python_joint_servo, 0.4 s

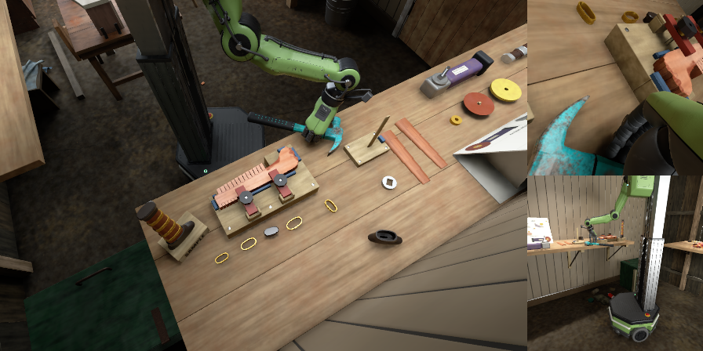R joints 16 17 62 -96 117, 412 -355 845, 4 27 -96, -60 -77 -24, 27, tips 13 23 124, 21 64 125, 4 67 124, -12 67 122. Torso joints 903. Base. Camera 223 -876 1623, 1 43 -90, 100 -3 -1
arm.servo_j([0.276, 0.304, 1.076, -1.672, 2.044])
arm.gripper.move(0.027)
arm.move_thumb(0.013, 0.023, 0.124)
arm.move_index(0.021, 0.064, 0.125)
arm.move_middle(0.004, 0.067, 0.124)
arm.move_ring(-0.012, 0.067, 0.122)
torso.move(0.903)
base.move(0.000, 0.000, 0.000)

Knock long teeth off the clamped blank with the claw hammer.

arm.servo_j([0.331, 0.300, 0.958, -1.706, 2.210])
arm.gripper.move(0.013)
arm.move_thumb(0.016, 0.032, 0.123)
arm.move_ring(-0.012, 0.064, 0.122)
